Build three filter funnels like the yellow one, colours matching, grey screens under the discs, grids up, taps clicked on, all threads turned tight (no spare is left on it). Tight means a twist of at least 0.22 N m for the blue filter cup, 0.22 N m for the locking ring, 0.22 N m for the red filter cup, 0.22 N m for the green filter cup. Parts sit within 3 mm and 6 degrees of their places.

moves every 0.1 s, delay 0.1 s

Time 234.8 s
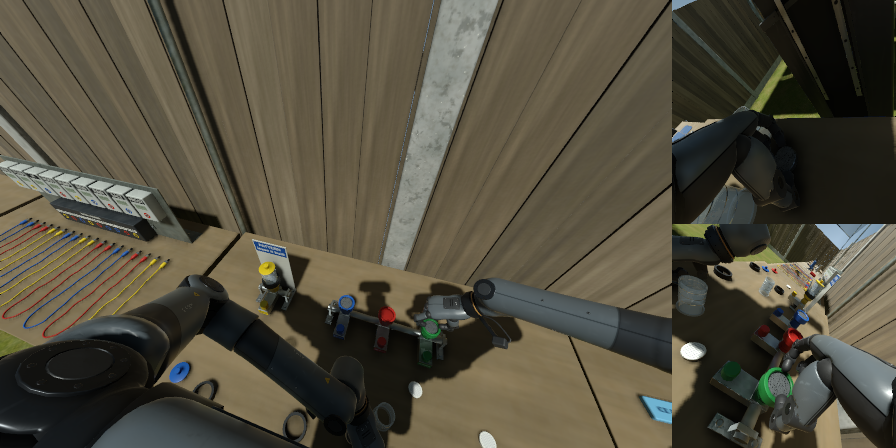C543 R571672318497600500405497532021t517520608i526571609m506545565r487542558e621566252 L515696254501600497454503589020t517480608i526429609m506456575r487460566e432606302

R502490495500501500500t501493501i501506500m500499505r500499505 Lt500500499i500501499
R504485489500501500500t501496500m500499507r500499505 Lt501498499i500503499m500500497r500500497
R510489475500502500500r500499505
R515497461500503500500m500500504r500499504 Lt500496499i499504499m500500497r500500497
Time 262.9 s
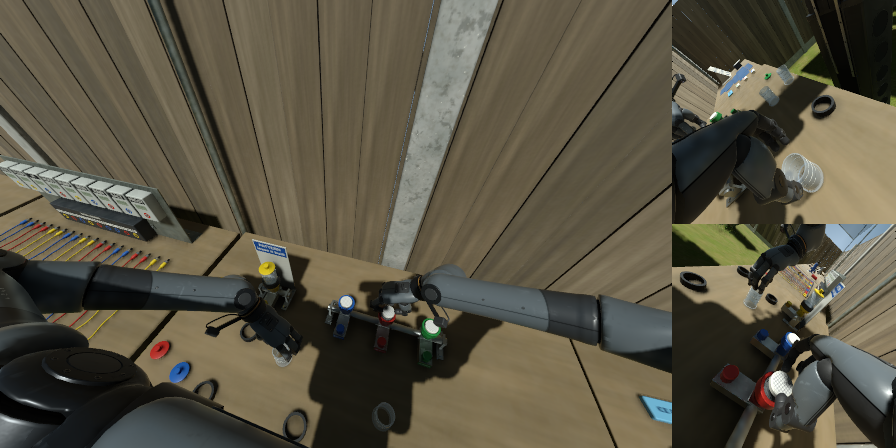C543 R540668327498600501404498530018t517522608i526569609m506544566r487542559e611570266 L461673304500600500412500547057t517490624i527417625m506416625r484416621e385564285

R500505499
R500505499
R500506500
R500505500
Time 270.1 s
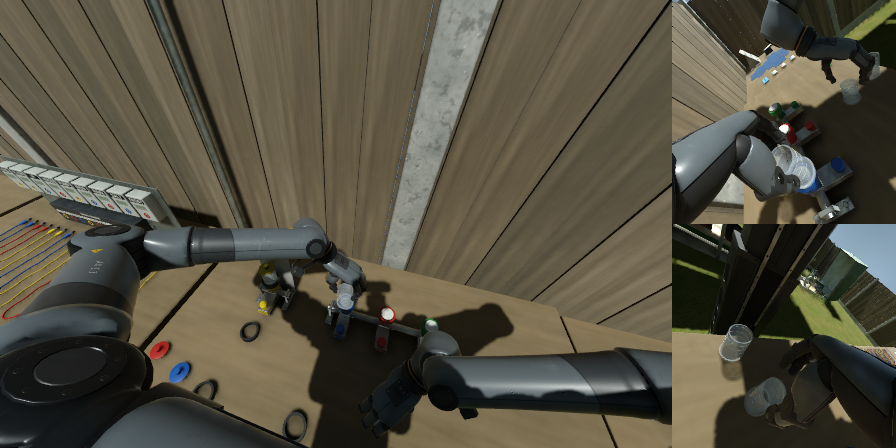C543 R530673267500600500412500452057t516510624i527584625m506584624r484584621e616571258 L508651334500600499405500530040t517481624i526426625m506425624r485431621e408577308

hold
hold
hold
hold
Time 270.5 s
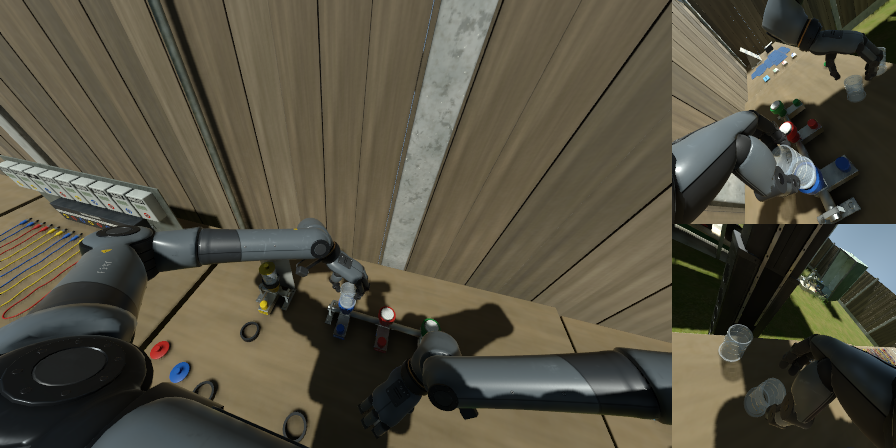C543 R530673267500600500412500452057t516510624i527584625m506584624r484584621e616571258 L510652336500600500405500530040t517481624i526426625m506425624r485431621e410578309

L500502501t500490498
L498504502
L497505502
L498505501
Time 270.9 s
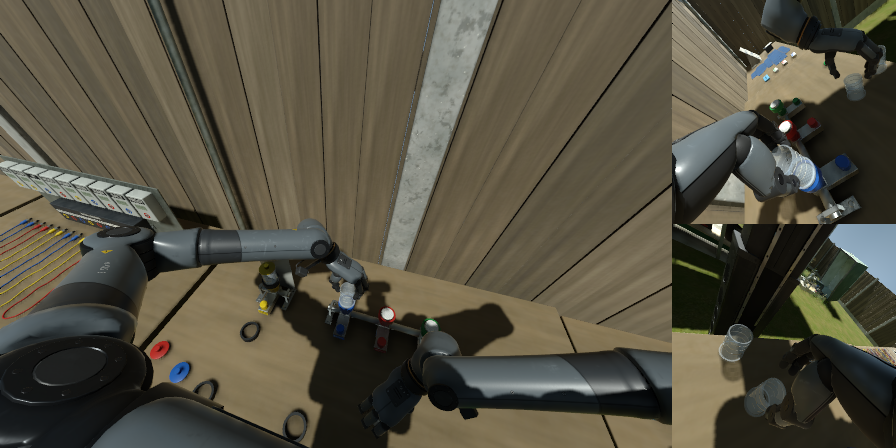C543 R530673267500600500412500452057t516510624i527584625m506584624r484584621e616571258 L509653336500600500405500530040t516481623i526426625m506425624r485431621e410579309

L499505500
L500505500
L500504500
L500504500
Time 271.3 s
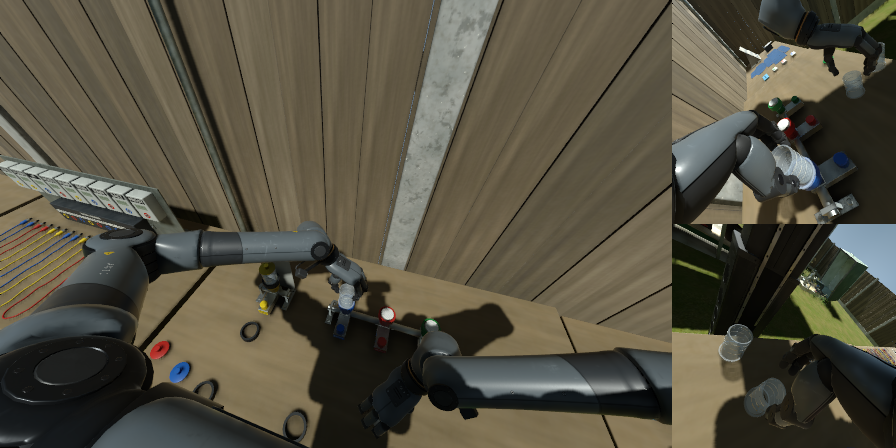C543 R530673267500600500412500452057t516510624i527584625m506584624r484584621e616571258 L509656336500600500405500530040t516481623i526426625m506425624r485431621e410580309

L500503500
L500500500
Lt502490499
L500500500
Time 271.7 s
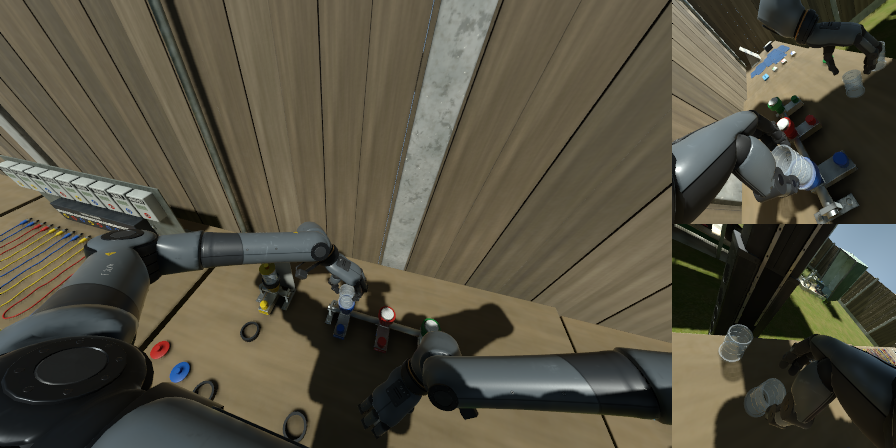C543 R530673267500600500412500452057t516510624i527584625m506584624r484584621e616571258 L509656337500600500405500530040t516481623i526426625m506425624r485431621e411580309

hold
hold
hold
R500509500
R499518501
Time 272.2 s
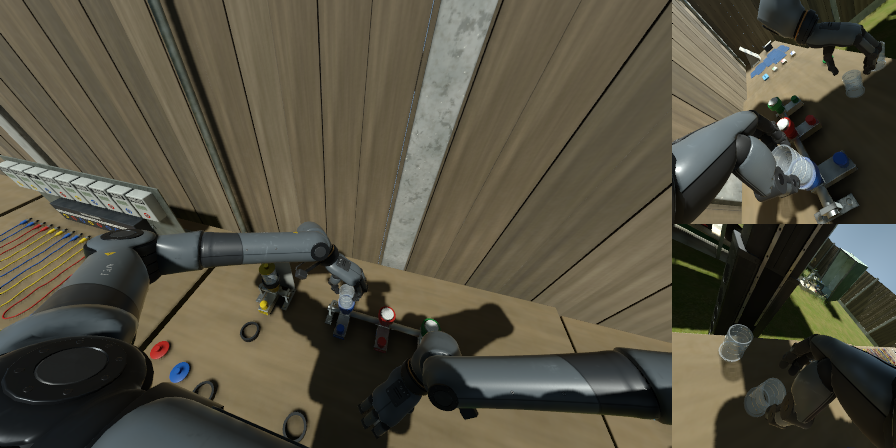C543 R530673267500600500412500452057t516510624i527584625m506584624r484584621e616571258 L509656336500600500405500530040t517481623i526426625m506425624r485431621e411580309

R499520501
R499517501
R500510500501500500500
R500503500
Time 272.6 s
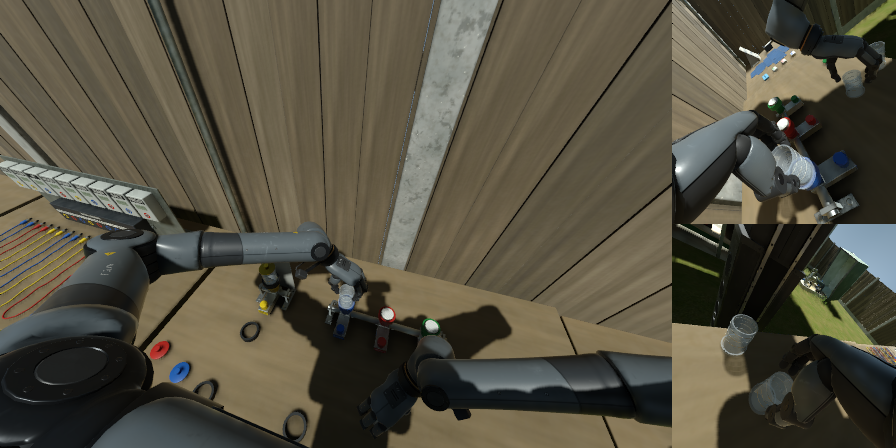C543 R530680267500600499413500452057t516510624i527584625m506584624r484584621e614576259 L509656336500600500405500530040t517481623i526426625m506425624r485431621e410580308

hold
hold
R500501500t500506500i499494500m500495500r500495500 Lt501495500i500503500m500502500
Rt500511500i499489500m500489500r501489500 L500500500500501500500t499500500i500501500m500501500
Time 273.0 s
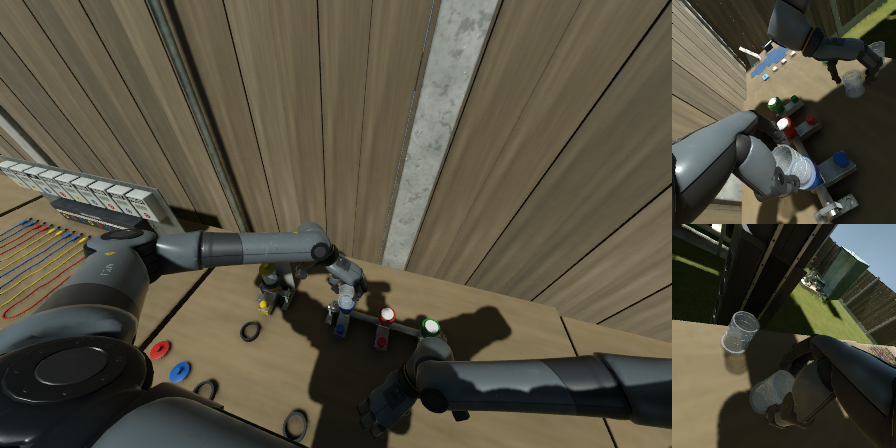C543 R530681268500600500412500452057t516511624i527583625m506584624r484583621e614577259 L509656336500600500405500530040t517481623i526426625m506425624r485431621e410580309

Rt500512500i499488500m500488500r501488500 L500500500500502500500t500501500i500499500m500499500r500499500
Rt501502500i500499500m500499500r500495499 L500500500500502500500t500501500i500498500m500498500r500498500
Rt501504499i500499499m500502499r500498499 L500500500500502500500t500502500i500497500m500497500r500497500
Rt501509498i500497499m500501499 L501498500t500503500i500497500m500497500r500496500
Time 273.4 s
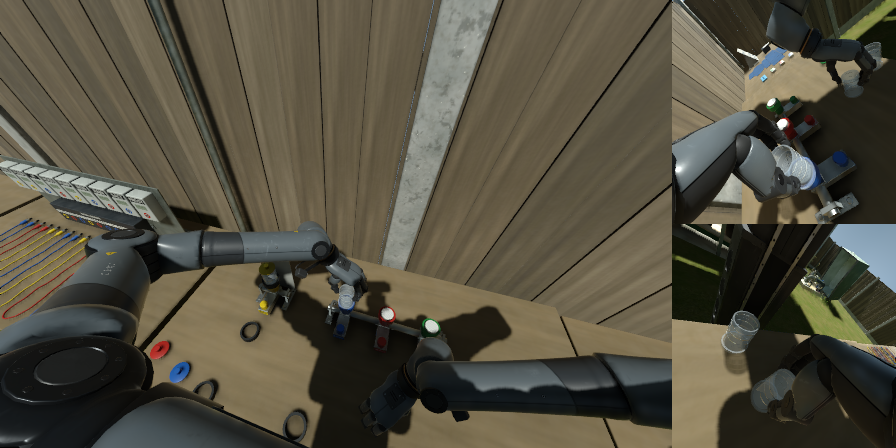C543 R530681268500600500412500452042t516517624i526576625m506576625r485573621e614577259 L509656336500600500405500532043t516483624i526424625m506423625r485430621e411580309

Ri500495499m500498499 L501488500500501500500t500507500i501493500m500493500r499489500
R500500500t500509499i499493500m500496500r500498500 L499475499m500495500r499488500
Ri499492499 L493463495500499500500
R500498500t501508499 L485461490500497500500
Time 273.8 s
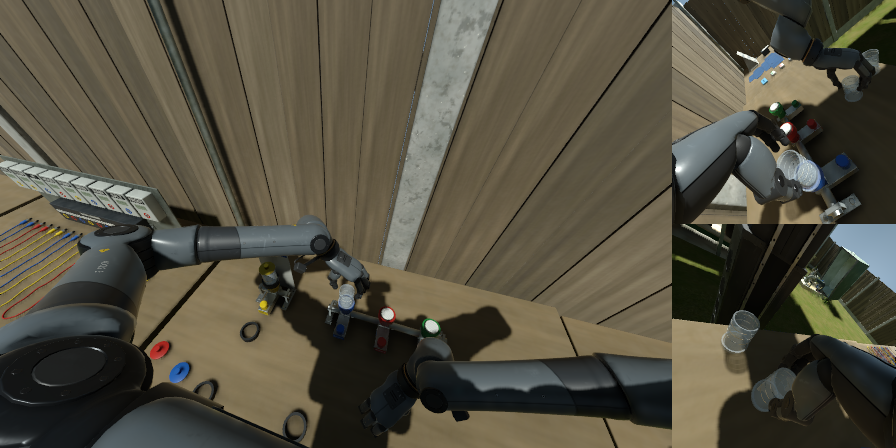C543 R530682268500600500412500452040t516520623i526576625m506576624r485571621e614577259 L508649336500600500406500533056t516489624i527418625m506417625r484418621e410578309

R500490500t501509499 L472475483500496500500
R501481501500502500500 L460493476500495500500
R507473509500507500500 L454508472499495500500
R515467518500512500500 L455516472499495500500
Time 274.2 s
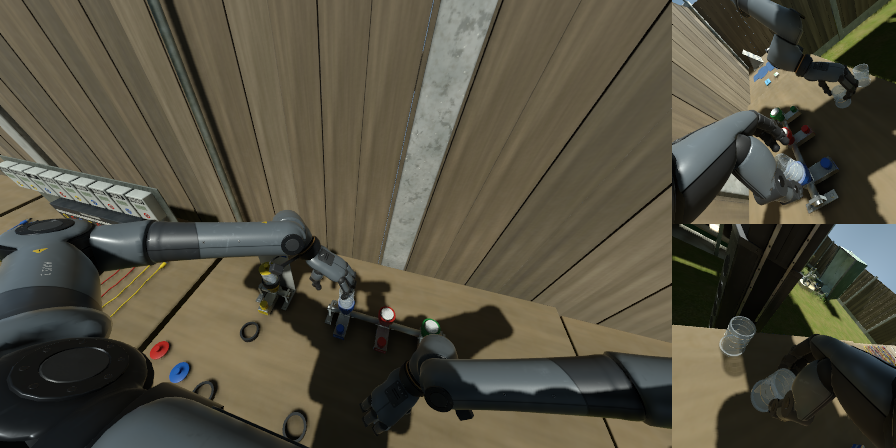C543 R531676268500600500411500454040t516519623i526575624m506576624r485571621e615574258 L495641328500600501404500527057t516490624i527417625m506417625r484416621e398568301

R522466526500515500500 L456519473500496500500
R527468532500517500500e513469483 L457520474500496501500
R530471534499517500500 L457520475500495501500
R530474537499517500500 L456520474500495501500
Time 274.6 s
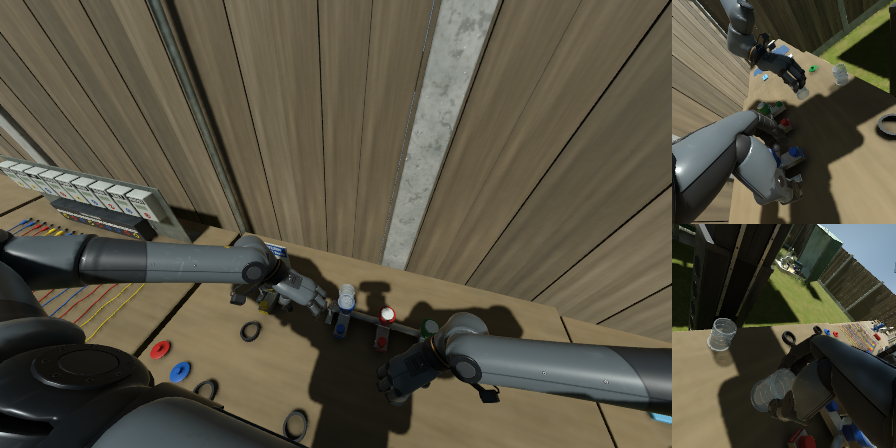C543 R540662280500600500403500475040t516519623i526575624m506576624r485571621e621562251 L476649317500600500402500520057t516490624i527417625m506417625r484416621e386558288

R531477538500517500500 L455520474500496500500
R532480538500517500500 L456520474500496500500
R533485539500517500500 L458520475500496501500
R534490541500517500500 L461520477500496501500
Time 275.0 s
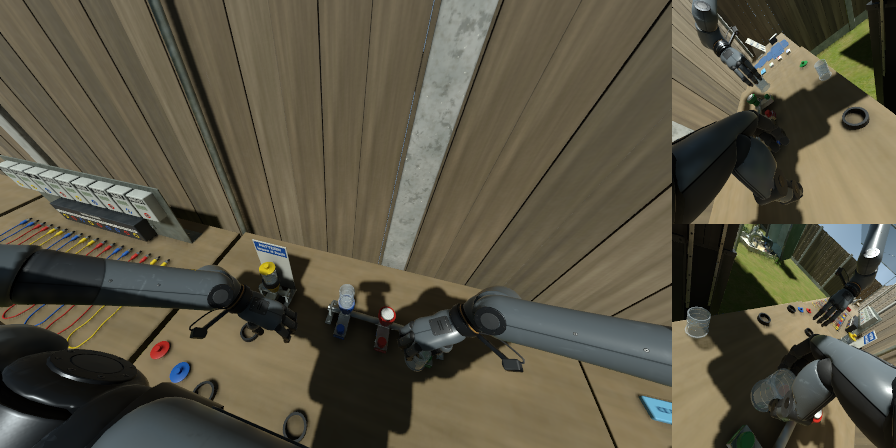C543 R554653296500600500400500500040t516519623i526575624m506576624r485571621e625555244 L458657306500600501401500514057t516490624i527417625m506417625r484416621e383546278

R534494540500516500500e499496502 L469520483499497501500
R531497538500515500500e498497505 L479517489499498501500
R524502530500512500500 L490511495500499500500
R516507519500509500500
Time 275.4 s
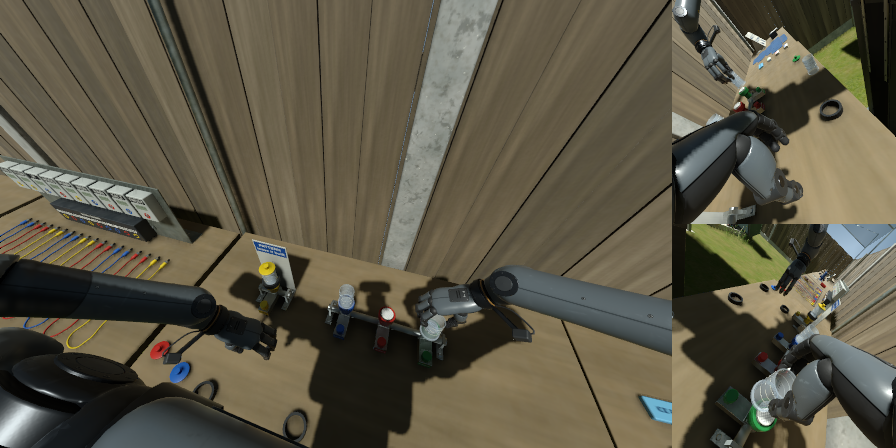C543 R568651313500600500403500524040t516519623i526575624m506576624r485571621e624553244 L446665299500600500400500509057t516490624i527417625m506417625r484416621e382543275

R508506509t502510498i500494499
hold
R500500500501500500500 L500499499
hold
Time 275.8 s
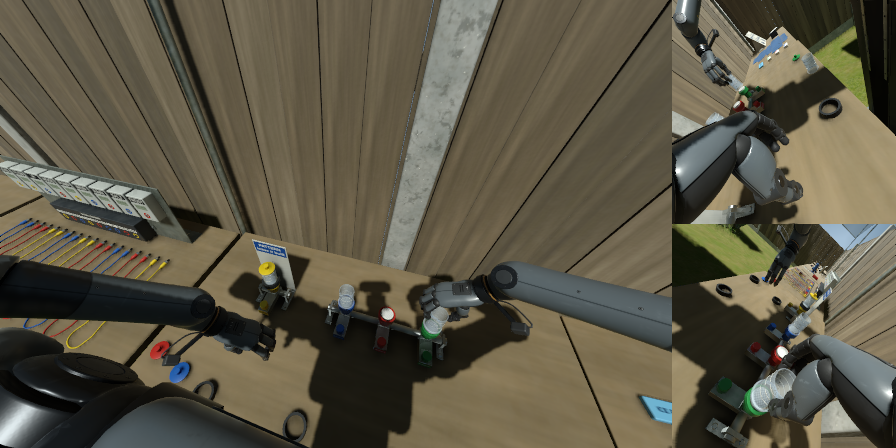C543 R571653316500600499404500529040t516519623i526575624m506576625r485571621e624555246 L446665299500600500400500509057t516490624i527417625m506417625r484416621e382543275

hold
R500502500
R501504500
R502505500
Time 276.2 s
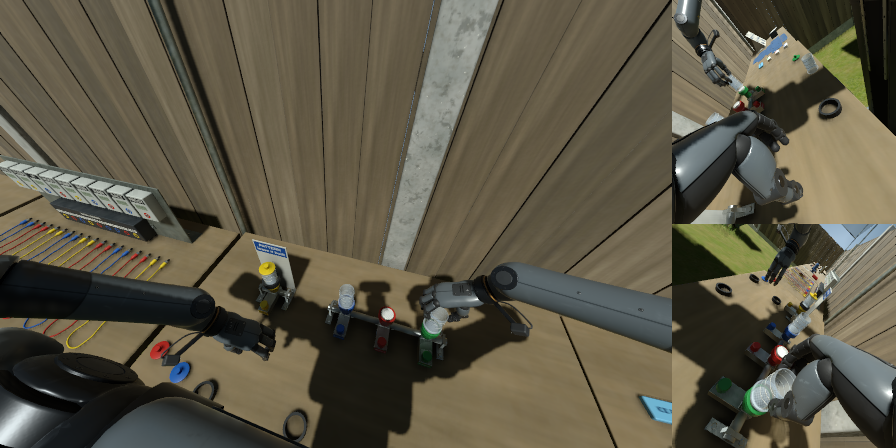C543 R571653316500600500404500529040t517519623i526575624m506576625r485571621e624555246 L446665299500600500400500509057t516490624i527417625m506417625r484416621e382543275

R502505500
R501506500
R500506500
R499504500
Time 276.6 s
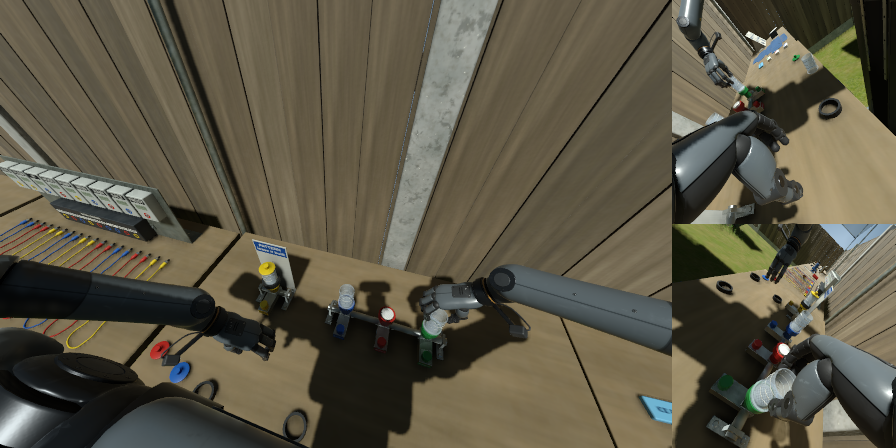C543 R571656317500600500404500529040t517519623i526575624m506576625r485571621e624557246 L446665299500600500400500509057t516490624i527417625m506417625r484416621e382543275

R499503500
R500503500
R500504500
R500500499
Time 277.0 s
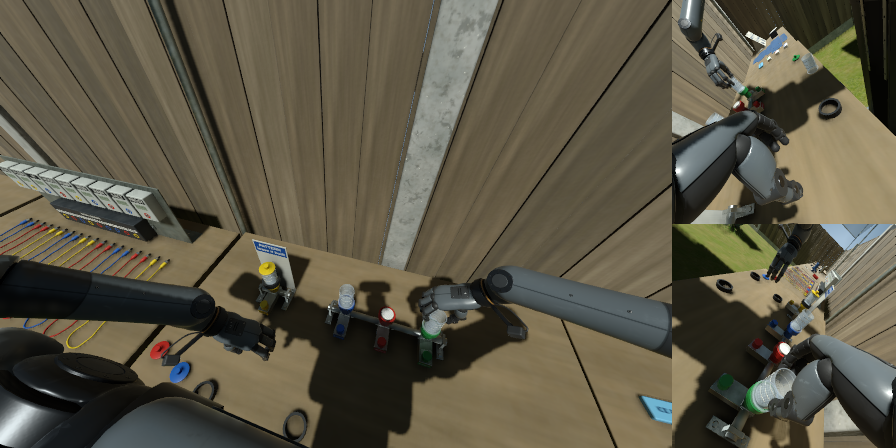C543 R571657317500600500404500529039t517519623i526575624m506576624r485571621e624558247 L446665299500600500400500509057t516490624i527417625m506417625r484416621e382543275

hold
R501500500
hold
hold
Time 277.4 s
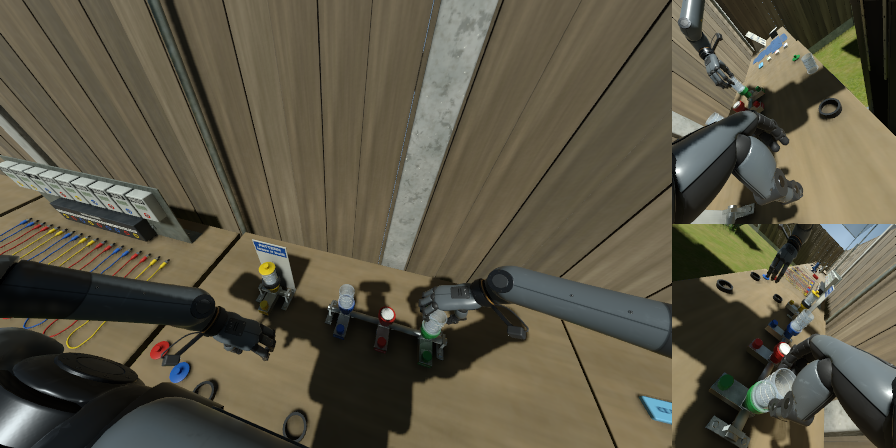C543 R571657317500600500404500529040t517519623i526575624m506576624r485571621e624558246 L446665299500600500400500509057t516490624i527417625m506417625r484416621e382543275

hold
R500500500500501500500t501505500i500497500m500498500 L493507510500504500500t501505500i500495500m500495500r500495500
R500500500t500501500i500499500m500499500 L486514520500509500500t501506500i501493500m500493500r499494500
R500500500500502500500t500499500i500501500m500501500r500501500 L480521530500514500500
R500500501500502500500t500498500i500502500m500502500r500502500 L475525536500517500500
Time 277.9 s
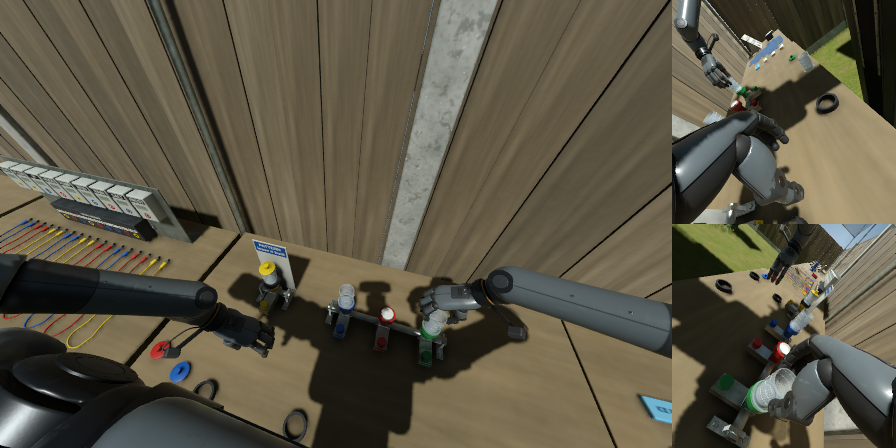C543 R571657317500600500405500530041t517519623i526576625m506576625r485571621e624557247 L443668303500600500401500516065t517494624i527413625m506413625r484412621e381547277

R500500501500502500500t500498500i500502500m500503500r500503500 L474526538500517500500
R500498500t500497500i500503500m500503500r500504500 L475525536500516501500
R500488499500501500500t500492500i501508500m500508500r499513500 L482524526500513501500
R498476499t500488500i501512500m500511500r499515501 L489521515500509501500
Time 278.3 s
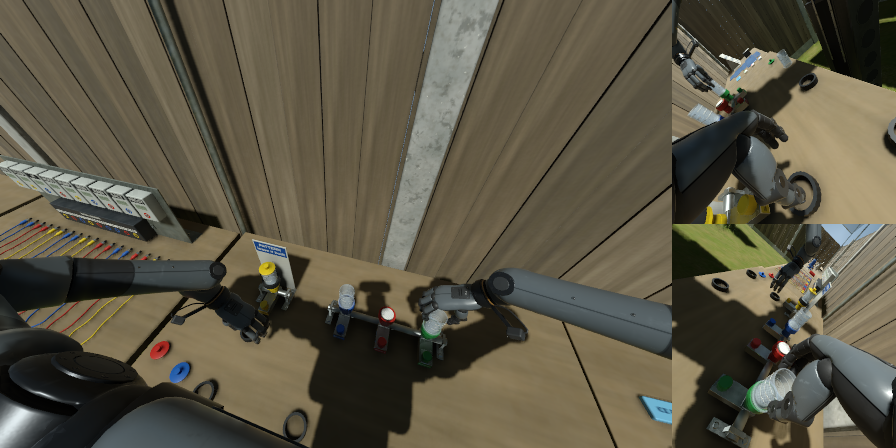C543 R571656316500600500405500533046t516516623i526578625m506579625r485574621e624557246 L433679318501600500408500540070t517496624i527410625m506410625r484411621e384563282

R489469496500499500500i501509500r499513500 L495513506500505501500
R477469492500498500500t500494500
R464482488500497500500e498489505
R454497484500497500500e496495512
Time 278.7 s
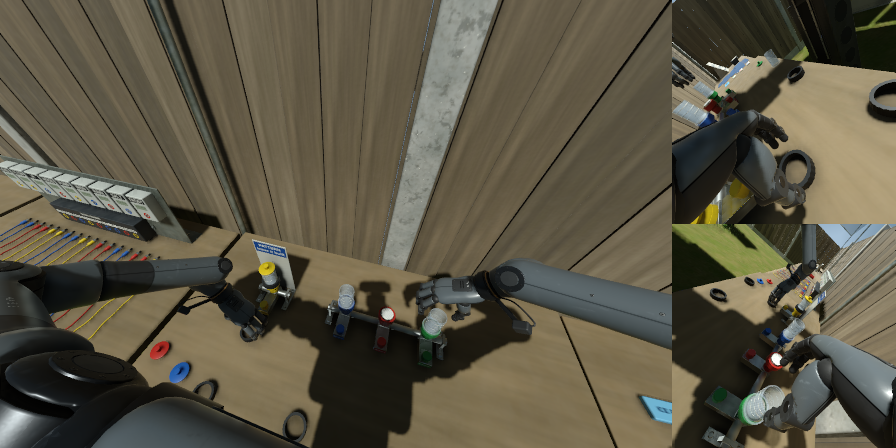C543 R566645315500600500405500532068t516505623i527589625m506589625r484589621e625551243 L430685322500600500412500548070t517496624i528410625m506410625r484411621e386571284

R450507483500497500500e493502519
R451512482500496500500
R453514480500496500500
R455515476500497501500
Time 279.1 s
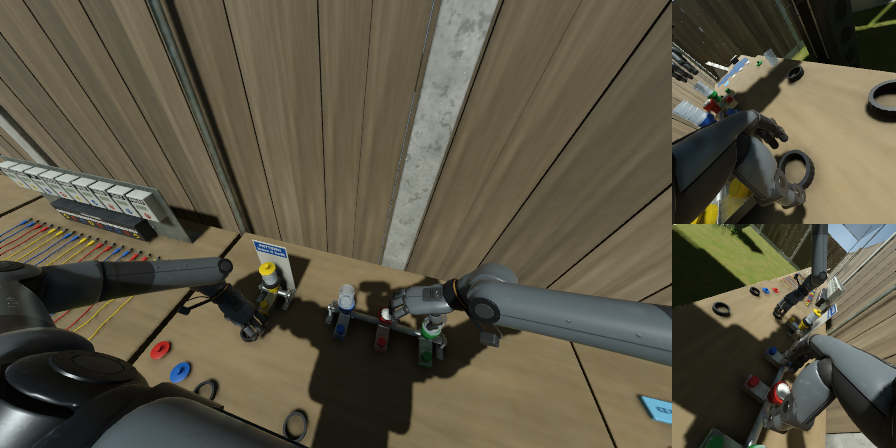C543 R546646308500600500404500527069t516504623i527589625m506590625r484590621e622551250 L430685322500600500412500548070t517496624i527410625m506410625r484411621e386571284

R457515473500497501500
R458515471500497500500
R460516469500497500500
R462516469501497501500
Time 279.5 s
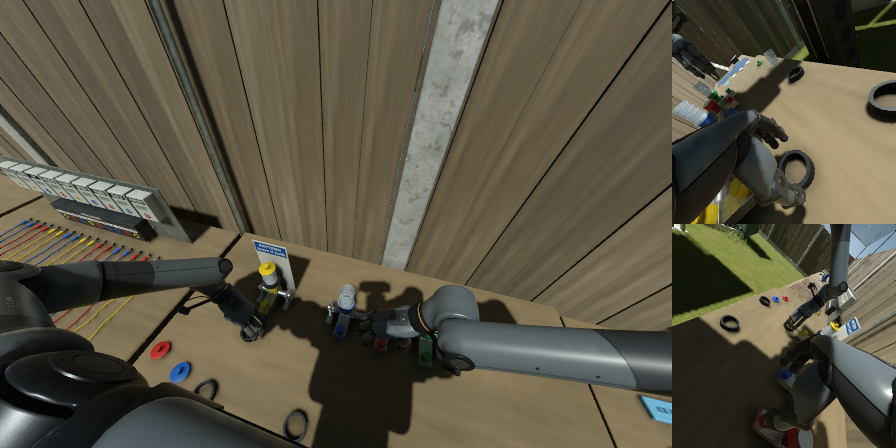C543 R527653297500600499402501522069t516504623i527589625m506590625r484590621e619562256 L430685322500600500412500547070t517496624i527410625m506410625r484411621e386571285

R463516467501497501500
R463517465501497500500
R464517465500497500500
R464517466500497500500
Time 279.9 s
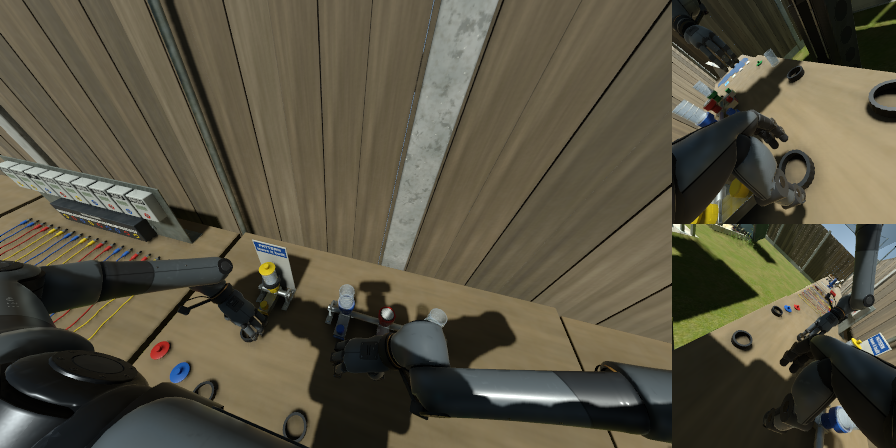C543 R511660283500600500402500518069t516504623i527589625m506590625r484590621e614581255 L430685322500600500412500547070t517496624i528410625m506410625r484411621e386571284

R464517466500497500500
R465518466501497500500
R467520467501497501500
R470522470500497501500e475530494
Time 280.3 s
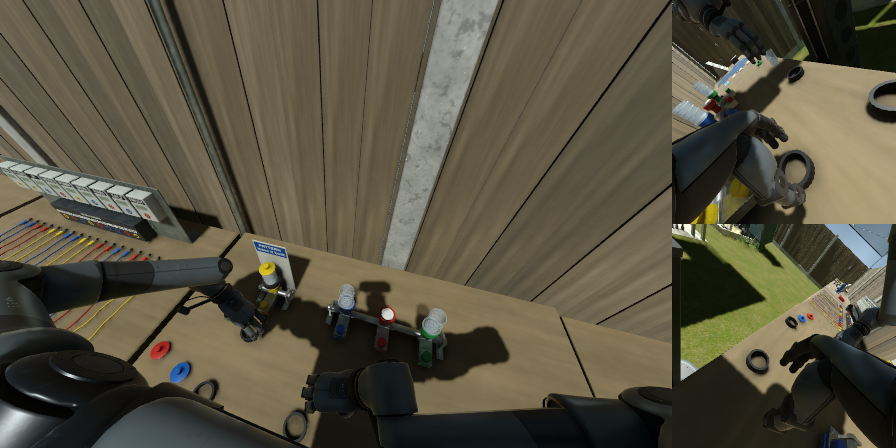C543 R496667268501600500401501514069t516504623i527589625m506590625r484590621e605598253 L430685322500600500412500547070t517496624i528410625m506410625r484411621e386571284

R479523479500497500500
R489522489 L500500500
R496514496
hold
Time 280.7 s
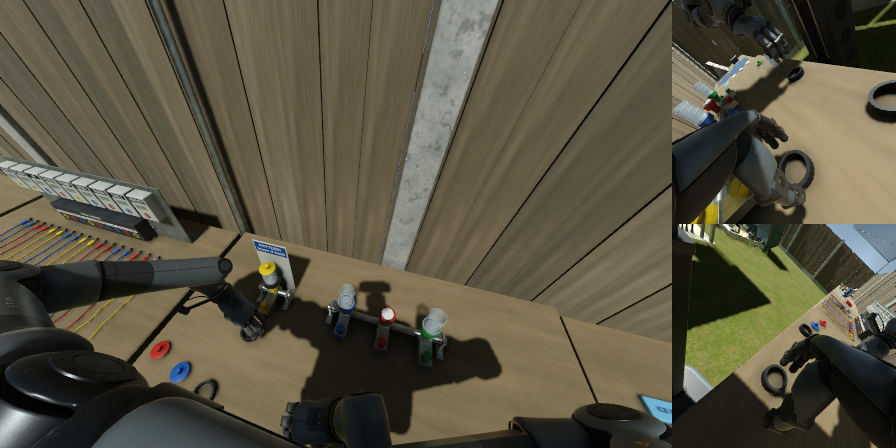C543 R487677259501600500400501510069t516504623i527589625m506590625r484590621e597608250 L430685322500600500412500547070t517496624i528410625m506410625r484411621e386570285

hold
hold
R500500500 L500507500
L500514500
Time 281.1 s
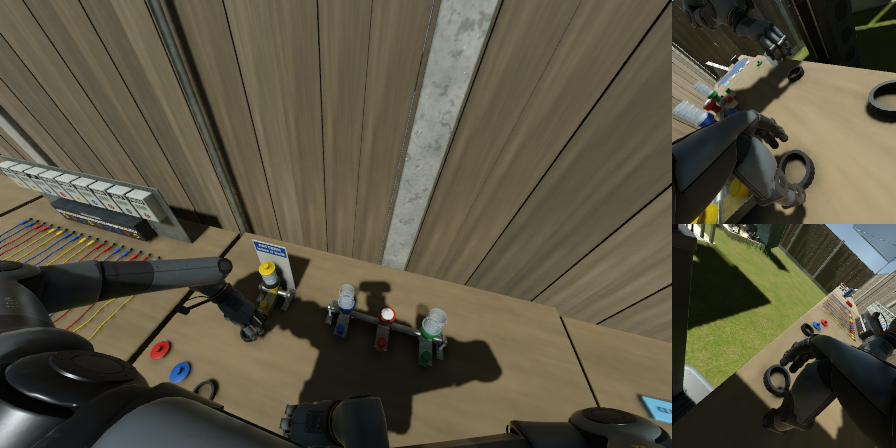C543 R486678259500600500400500510069t516504623i527589625m506590625r484590621e596609250 L430685322500600500412500547070t517496624i527410625m506410625r484411621e386570284

L500516500
L500513500
L500508499
hold
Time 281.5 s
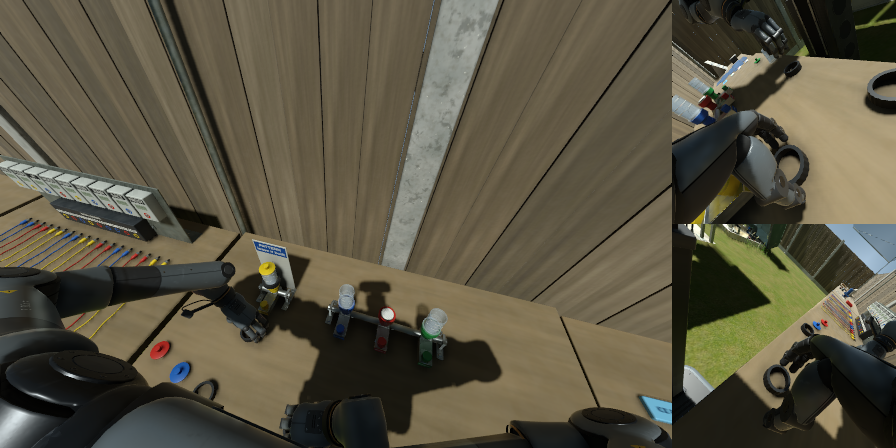C543 R486678259500600500400500510069t516504623i527589625m506590625r484590621e596609250 L430691322500600500412500547070t517496624i528410625m506410625r484410621e388575285

hold
L501499500
R499500500 Lt500497500i500502500m500503500r500502500
R493503502500506500500 L500500500t500491500i499508500m500508500r501508500
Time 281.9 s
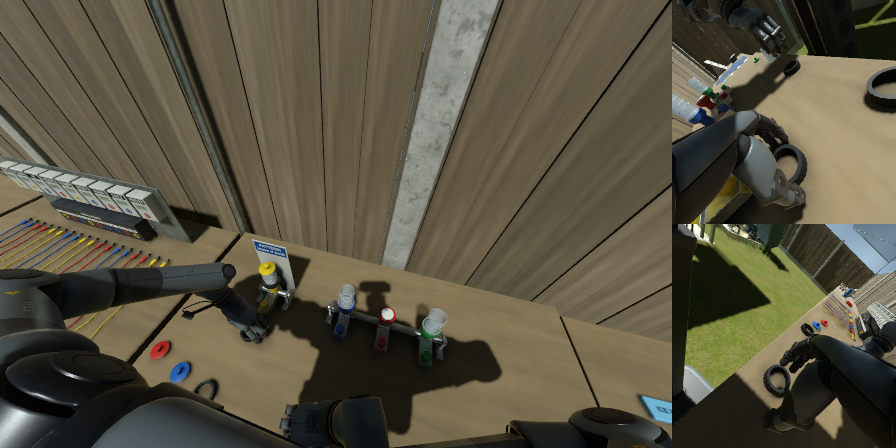C543 R486678259500600500400500510069t516504623i527589625m506590625r484590621e596609250 L430692322500600500412500547070t517496624i527410625m506410625r484411621e388576285

R486505505500512500500 L500501500t500488500i499511500m500512500r501511500
R483505505500514501500 Lt500499500i500502500m500503500r500505500
R482506505500514501500 Lt500496500i500501500r500503500
R482506506500515500500 Lt500490499i500502500m500501499
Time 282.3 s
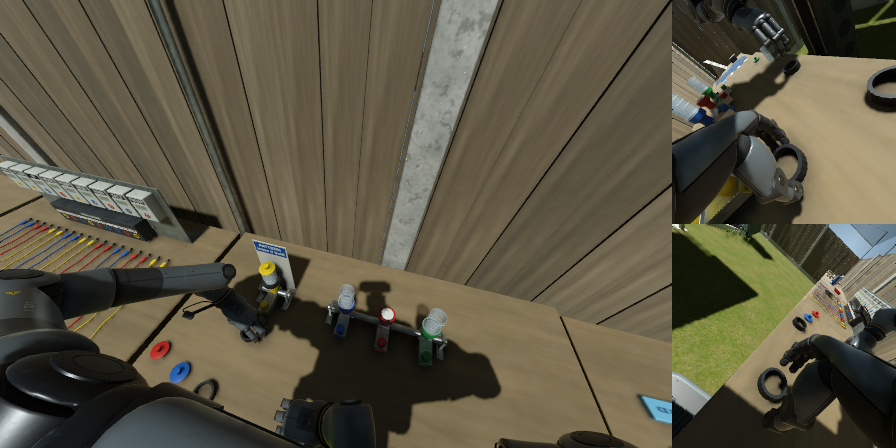C543 R480680261500600499403500526069t516504623i527589625m506590625r484590621e592615244 L430692322500600500412500547057t517490624i527417625m506417625r484419621e388576285

R483506505500515500500 Lt501484498i500507499m500504499
R488510504501512500500 Lm500505499
R494513502501509500500 L500500500t501485498i499510499m500509499r500503500
R498508500500506500500
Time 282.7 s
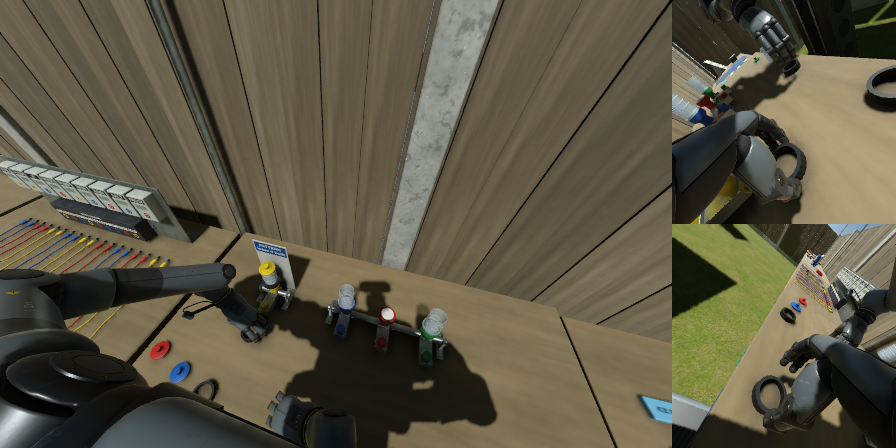C543 R474684263500600500410500544069t516504623i527589625m506590625r484590621e583622235 L430692322500600500412500548053t517486623i527417624m506416624r484420621e388576285

R499502500500502501500 L501498500r500503500
R500500500 L502491500
L504481501e496483501
L513472503500499500500
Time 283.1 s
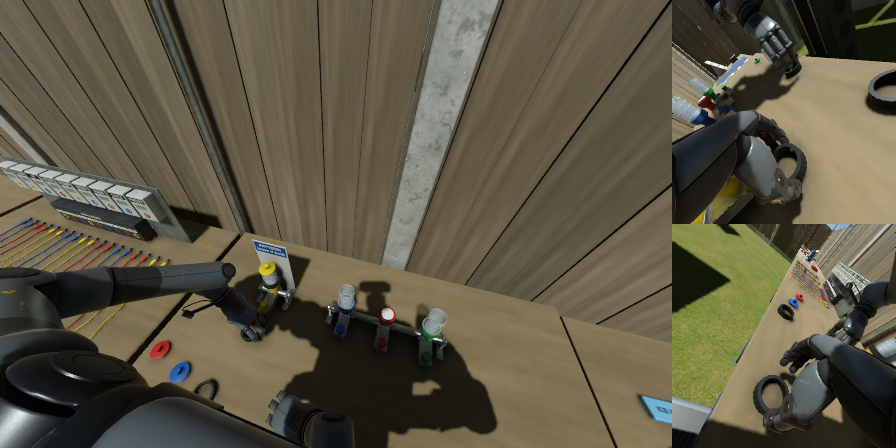C543 R474685263500600499412500547069t516504623i527589625m506590625r484590621e581624232 L430689322500600500412500548053t517487623i527418625m506416624r485424621e387575285

L525467505500497499500
L534463506500497499500
L537461506500497500500
L538461507500497500500
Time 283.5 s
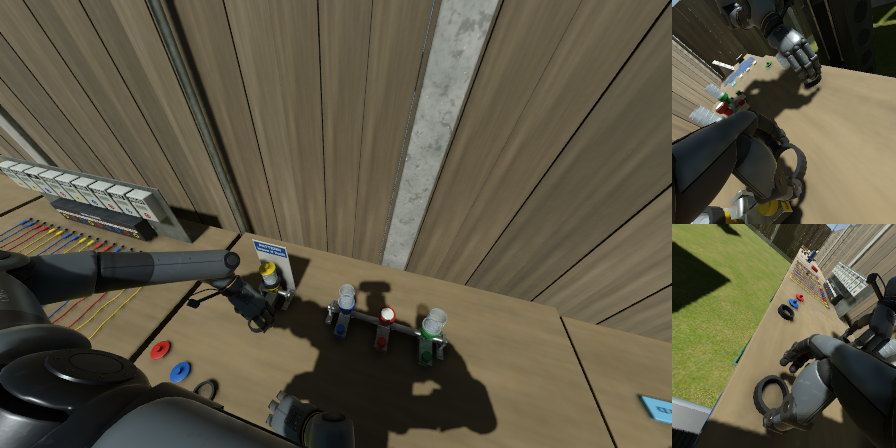C543 R474685263500600500412500547069t516504623i527589625m506590625r484590621e582624232 L441675324500600500411500545053t517487623i527418625m506417625r485424621e386566286

L538462506499497499500
L539462506499497499500
L540464507500497499500
L542467508500496500500e506495511
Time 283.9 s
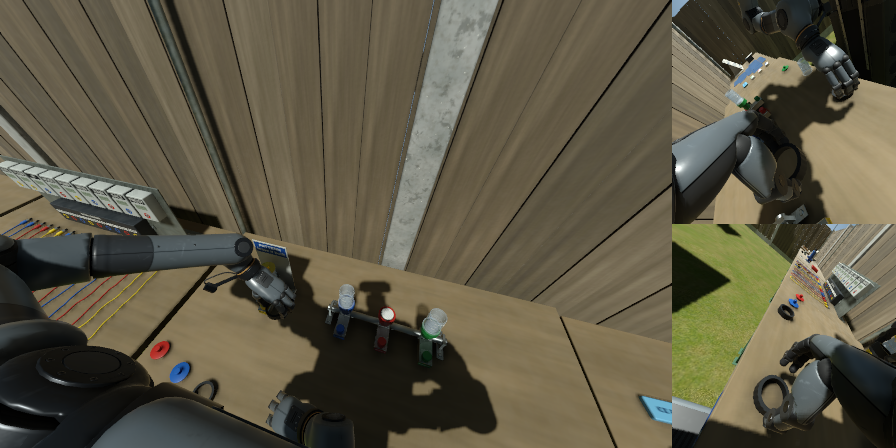C543 R474685263500600500412500547069t516504623i527589625m506590625r484590621e582624232 L458658327500600500409500540053t517487623i527418625m506417625r485424621e386560287

L545471508500496500500e510502515
L549476508499497499500e512508518
L551482508499497499500
L552488509500497499500
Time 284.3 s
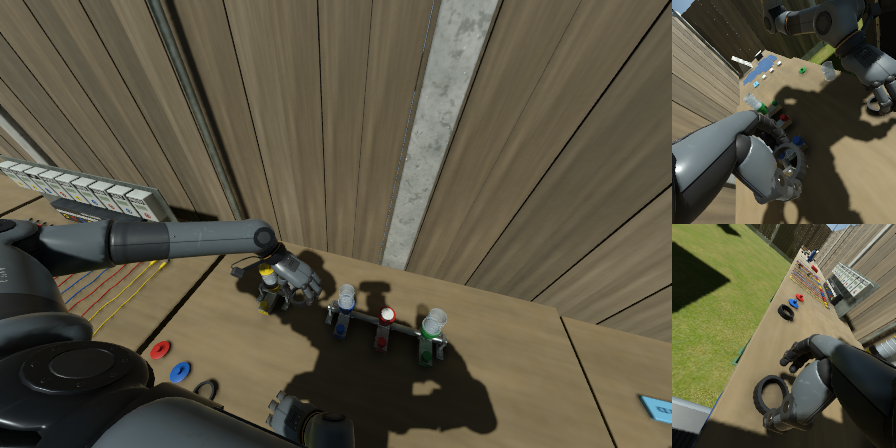C543 R474685263500600500412500547069t516504623i527589625m506590625r484590621e582624232 L477647331500600500407500536053t517487623i527418625m506417625r485424621e390560293

R500500500 L552492509500497499500
L552495509500497499500
L549497509500497500500
L538503506500497500500
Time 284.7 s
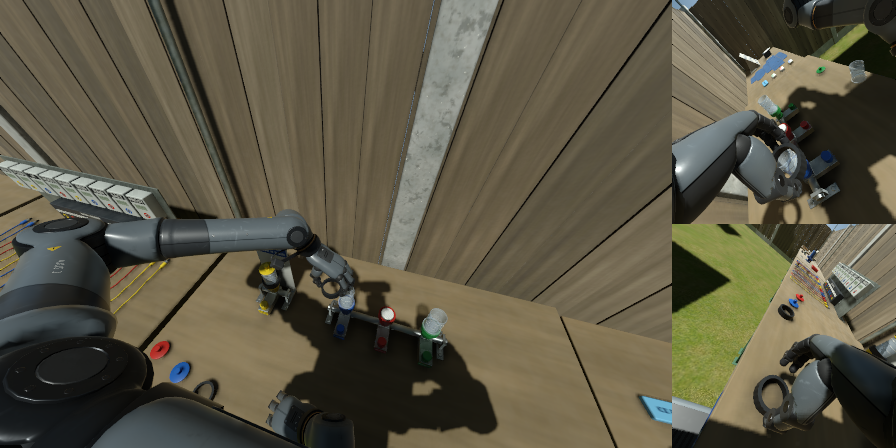C543 R474685263500600500412500547069t516504623i527589625m506590625r484590621e582624232 L500643334500600500405500531053t517487623i527418625m506417625r485424621e400569304

L525507504
L512506502501499499500
hold
hold
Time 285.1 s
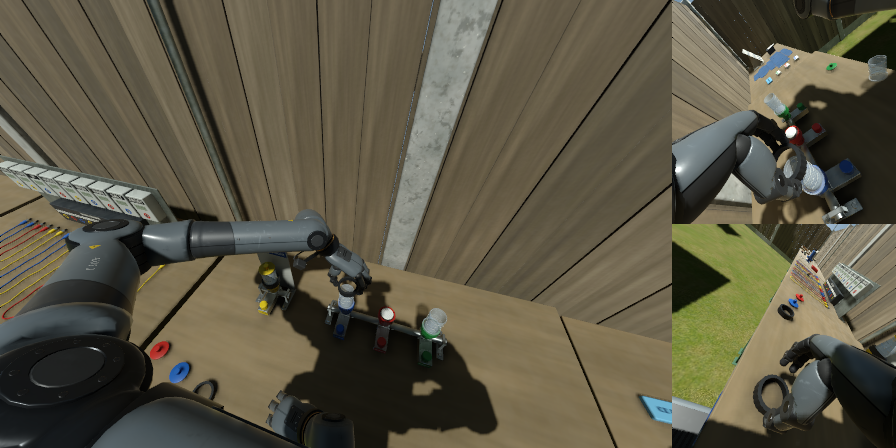C543 R474685262499600500412500547069t516504623i527589625m506590625r484590621e581624232 L509645336500600500404500529053t517487623i527418625m506417625r485424621e408575309

hold
L498502500
L497505501
L497509501e501499501
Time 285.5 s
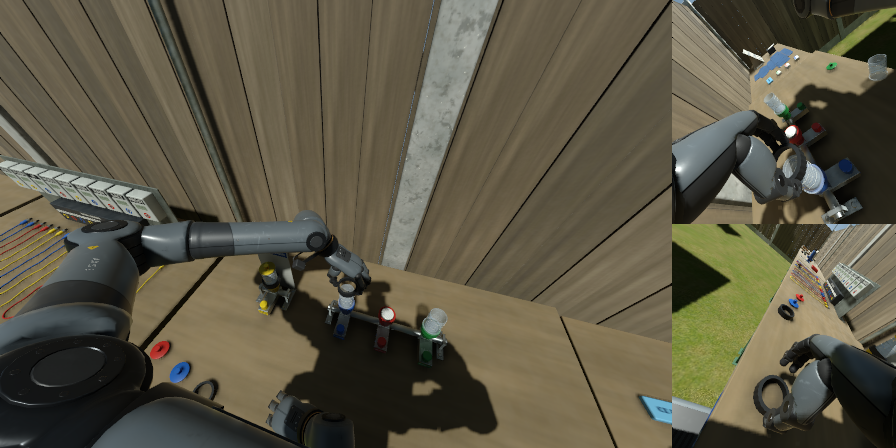C543 R474685263499600500412500547069t516504623i527589625m506590625r484590621e581624232 L508646336501600500404500529053t517487623i527418625m506417625r485424621e408575309

L499512500e503503501
L500514500e503506500
L500516500
L500517500
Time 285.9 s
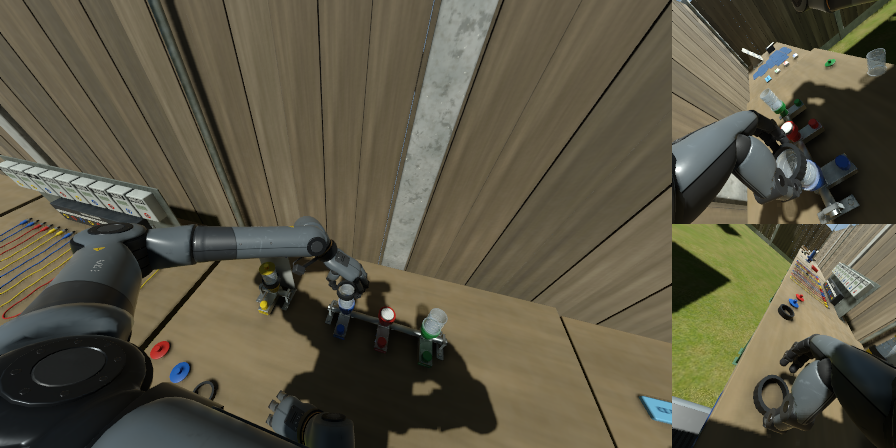C543 R474685263500600500412500547069t516504623i527589625m506590625r484590621e582624232 L508651336501600500404501529053t517487623i527418625m506417625r485424621e409576309

L500520500
L500521499
L500521500
L500517500
